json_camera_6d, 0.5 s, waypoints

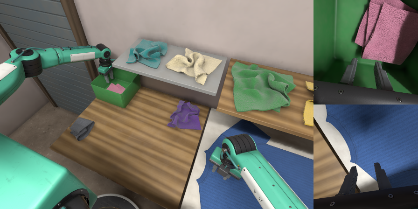R 247 266 652, 2 67 75, 78 46 -43, 36. L -313 -169 1117, -3 64 77, -41 69 -59, 36. Base. Camera 808, -1 -66 -75
{"right": {"position": [0.247, 0.266, 0.652], "rotation": [0.630, -0.588, 0.508, 0.776, 0.460, -0.431], "gripper": 0.036}, "left": {"position": [-0.313, -0.169, 1.117], "rotation": [0.911, 0.330, -0.246, -0.411, 0.692, -0.593], "gripper": 0.036}, "base": [0.000, 0.000, 0.000]}

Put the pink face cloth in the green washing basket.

{"right": {"position": [0.247, 0.266, 0.652], "rotation": [0.630, -0.587, 0.508, 0.776, 0.460, -0.431], "gripper": 0.036}, "left": {"position": [-0.314, -0.138, 1.157], "rotation": [0.912, 0.320, -0.257, -0.410, 0.692, -0.594], "gripper": 0.036}, "base": [0.000, 0.000, 0.000]}
